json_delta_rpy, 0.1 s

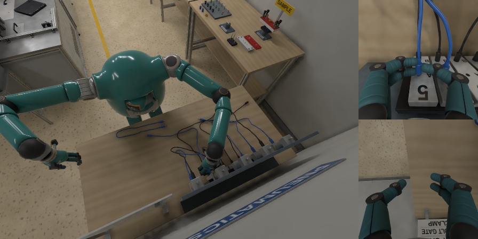R 345 -421 176, 1 0 -100, 0 100 0, 50, tips 0 -34 146, 12 33 147, -12 33 147. L 629 202 89, 17 -1 -98, 6 100 0, 6, tips 0 13 129, 12 -8 129, -12 -10 131. Base. Camera 708 -23 974, -42 20 -88, 40 92 2

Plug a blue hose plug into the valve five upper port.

{"right": {"grip": 0.40}, "left": {"position": {"x": 2.3, "y": -0.4, "z": 0.4}, "grip": 0.00}}
